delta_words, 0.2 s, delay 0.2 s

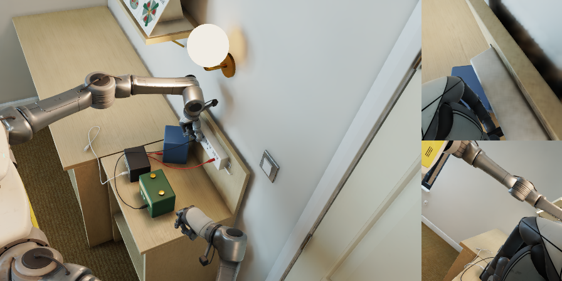R 38 1137 671, -40 87 30, -59 -49 64, 0, tips 22 48 87, 19 51 134, 6 47 80, -11 43 71. L 92 1181 1100, 33 86 -38, 45 -50 -74, 0, tips 18 -41 122, 19 -61 123, 7 -48 68, -11 -46 60. Base. Camera 2153, 9 73 68, 99 -13 0

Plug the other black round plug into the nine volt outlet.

R right 0 tipaway 0t500501500i500500500m500500500r500500500 L right 7 away 4 tipaway 0t502479490i504521487m500501501r500501501 B500500500
